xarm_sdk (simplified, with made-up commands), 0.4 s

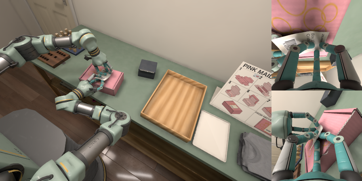R 558 20 99, 98 -2 -18, -19 -4 -98, 18, tips 0 -19 146, 14 8 146, -13 9 145. L 636 25 90, 16 -28 -95, 75 66 -7, 17, tips 0 17 146, 14 -7 145, -15 -9 147. Base. Camera 209 -388 680, 54 25 -80, 50 -86 7
right.set_servo_cartesian([558.2, 20.3, 98.8, -100.6, -2.3, -90.6])
right.set_gripper_position(106)
right.move_thumb(0.0, -18.5, 146.0)
right.move_index(14.5, 8.3, 146.2)
right.move_middle(-12.7, 8.6, 144.5)
left.set_servo_cartesian([636.3, 25.1, 89.8, -175.8, 18.6, 132.6])
left.set_gripper_position(102)
left.move_thumb(0.0, 16.8, 146.5)
left.move_index(14.1, -7.2, 145.5)
left.move_middle(-14.7, -8.6, 146.6)
base.move(0.0, 0.0, 0.0)

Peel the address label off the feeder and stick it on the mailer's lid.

right.set_servo_cartesian([558.1, 21.4, 97.9, -100.8, -2.3, -90.5])
right.set_gripper_position(165)
right.move_thumb(0.0, -19.6, 146.0)
right.move_index(15.9, 9.1, 146.5)
right.move_middle(-25.1, 12.6, 147.0)
left.set_servo_cartesian([635.3, 25.8, 82.3, -175.5, 18.3, 132.8])
left.set_gripper_position(180)
left.move_thumb(0.0, 23.3, 148.8)
left.move_index(24.9, -14.4, 150.3)
left.move_middle(-15.2, -8.7, 146.9)
base.move(-0.1, 0.0, 0.0)
